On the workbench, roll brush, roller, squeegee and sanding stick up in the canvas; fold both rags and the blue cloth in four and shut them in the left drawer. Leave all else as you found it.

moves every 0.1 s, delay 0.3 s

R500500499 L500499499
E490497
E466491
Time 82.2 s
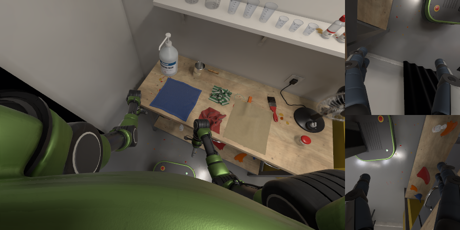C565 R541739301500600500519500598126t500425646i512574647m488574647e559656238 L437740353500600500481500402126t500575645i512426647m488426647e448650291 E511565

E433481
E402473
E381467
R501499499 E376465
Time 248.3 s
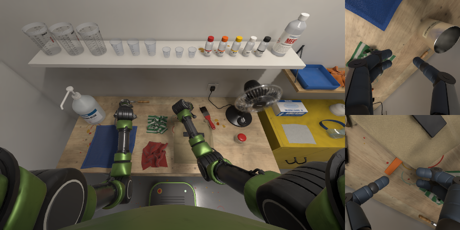C558 R526710376500600509430507429046t500468630i512531631m488531630e545651278 L431695375500594534450470581041t500529645i512472646m488472646e447658255 E500558

hold
hold
hold
hold
hold
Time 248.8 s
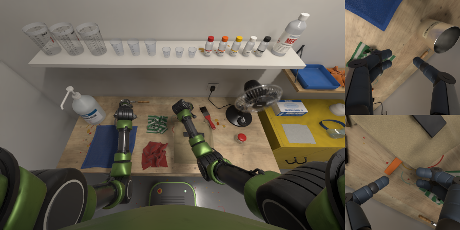C558 R526710376500600509430506429046t500468630i512531631m488531630e545651278 L431695375500594534450470581041t500529645i512472646m488472646e446658255 E500558

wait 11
Re500504501 Le500505502
R500498499e500508501 L500498499e500508503
Re500512501 Le500512503
Re500514501 Le500514504
Re500517501 Le500517504
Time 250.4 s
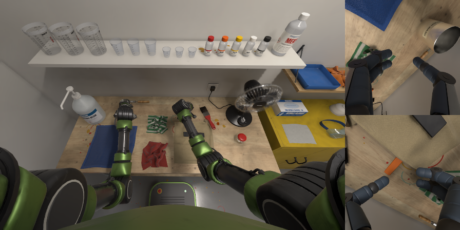C558 R526710376500600509430506429046t500468630i512531631m488531630e545651278 L431695375500594534450470581041t500529645i512472646m488472646e447657255 E500558

R501499499e500519502 Le500519505
Re499521502 L501498499e500521506
Re499522503 Le500522507
Re499523504 Le500523508
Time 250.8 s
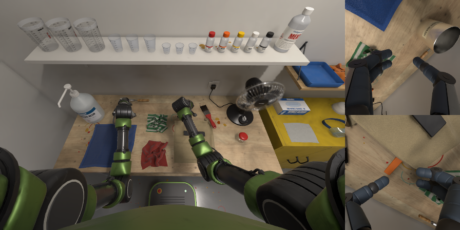C558 R526704376500600509430506429046t500468630i512531631m488531630e545650278 L431689375500594534450470581041t500529645i512472646m488472646e446657256 E500558

Re499523504 Le499524508
Re498523505 Le499524509
Re498523505 Le499524510
Re498523506 Le499524511
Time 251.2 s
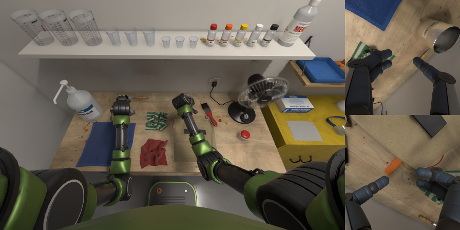C558 R526696376500600509430507429046t500468630i512531631m488531630e545650278 L431681375500594534450470581041t500529645i512472646m488472646e446656258 E500558

Re498523506 Le499524511
Re498523507 Le499524512
Re497523507 Le499523513
Re497522508 Le499523513
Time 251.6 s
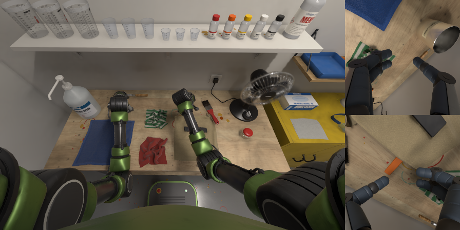C558 R526687376500600509430507429046t500468630i512531631m488531630e544649280 L431672375500594534450470581041t500529645i512472646m488472646e446656261 E500558

Re497520507 L501500499e499521512
Re497517507 Le499518511
Re498514506 Le499515510
Re498511505 Le499512508
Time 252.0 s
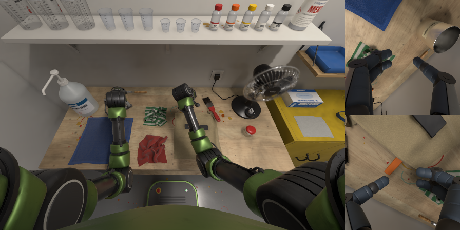C558 R526678376500600509430507429046t500468630i512531631m488531630e543648281 L431663375500594534450470581041t500529645i512472646m488472646e446655264 E500558

R501501499e499509504 Le499509507
Re499506503 L500500499
hold
hold
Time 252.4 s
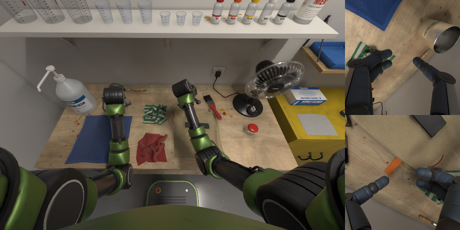C558 R526672376500600509430506429046t500468630i512531631m488531630e543648283 L431657375500594534450470581041t500529645i512472646m488472646e446655268 E500558

hold
R501500501500504500500t500504500i500495500m500496500
R502501504499509500500t500505500m500495500
R504502508498515501500
R505505510498519501500t500503499i500498499m500498500
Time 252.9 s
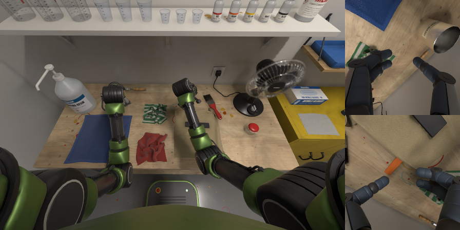C558 R526671376500600509430506429046t500468630i512531631m488531630e543648284 L431655375500594534450470581041t500529645i512472646m488472646e446655269 E500558

R505508511498522501500t500501499
R505511511497523501500t500501500m500499500
R504514511497523501500
R504516511497522501500
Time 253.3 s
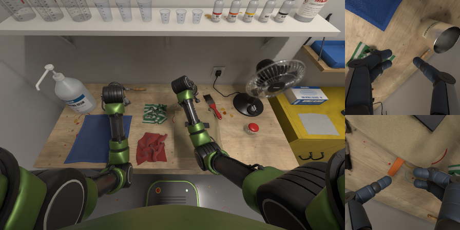C558 R527671379501600507420505440037t500472630i512526631m488527630e541646288 L431656375500594534450470581041t500529645i512472646m488472646e446655269 E500558

R503519510497522501500
R502522510498522501500
R501525510498522501500
R501528509499521501500
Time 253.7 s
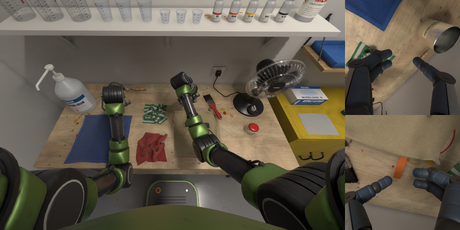C558 R528676383501600503406502465035t500473629i512526630m488526630e540641296 L431656375500594534450470581041t500529645i512472646m488472646e446655268 E500558

R501529506499516500500
R501529503500511500500
R501524501500506500500
R501518499
